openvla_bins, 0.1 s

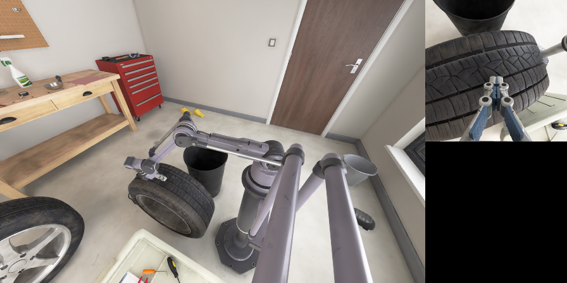R -296 221 855, 39 51 77, 72 35 -60, 0. Camera 1396, 0 -76 -64

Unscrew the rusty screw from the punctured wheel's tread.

128 128 128 128 128 128 0
